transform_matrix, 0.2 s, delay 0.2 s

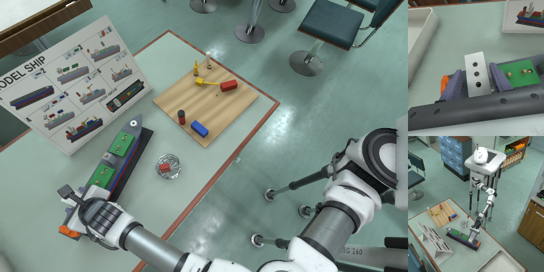R 912 330 993, 77 2 -64, 3 -100 0, 53. Base. Camera 556 267 1625, 13 -40 -91, -92 -38 3
matrix: 0.641 0.027 0.767 0.912 0.015 -1.000 0.022 0.330 0.768 -0.002 -0.641 0.993; gripper: 0.053
base: 0.000 0.000 0.000

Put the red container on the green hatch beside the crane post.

matrix: 0.642 0.027 0.767 0.895 0.016 -1.000 0.022 0.329 0.767 -0.002 -0.642 1.025; gripper: 0.049
